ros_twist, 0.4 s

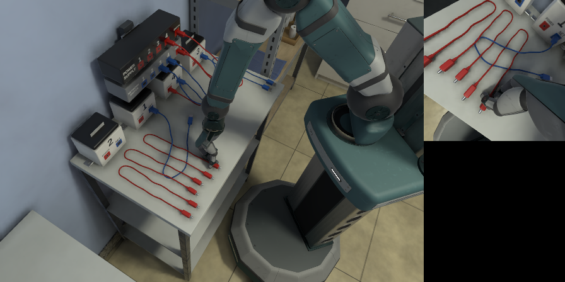R 377 -119 9, -37 47 -80, 50 -62 -60, 0, tips 45 52 114, 21 45 119, 5 40 64. Base. Camera 574 335 841, -20 -53 -82, -96 29 5

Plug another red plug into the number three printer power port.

twist: {linear: {x: -0.018, y: 0.012, z: 0.102}, angular: {x: 0.00, y: 0.00, z: -0.19}}
gripper: {position: 0.000}
thumb: {thumb_x: 0.000, thumb_y: 0.000, thumb_z: 0.000}
index: {index_x: 0.000, index_y: 0.000, index_z: 0.000}
middle: {middle_x: 0.000, middle_y: 0.000, middle_z: 0.000}
cmd_vel: {linear: {x: 0.000, y: 0.000}, angular: {z: 0.000}}
